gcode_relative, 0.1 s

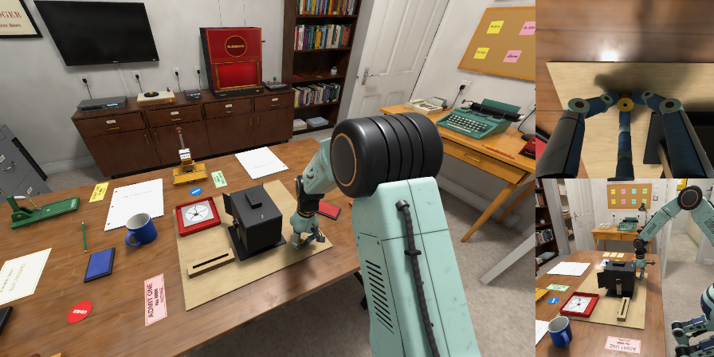R 434 -144 787, 0 1 -100, 51 86 1, 22, tips 0 -18 147, 17 10 147, -17 10 147. Base. Camera 58 172 1431, 72 -35 -60, -43 -90 0

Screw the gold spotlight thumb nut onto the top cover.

G91 G1 X0.0 Y0.0 Z0.0 A0.0 B0.0 C0.0 S6.7
M100 (thumb) 0.0 -0.8 -1.2
M100 (index) -0.3 0.0 -1.6
M100 (middle) 0.2 -0.1 -1.7
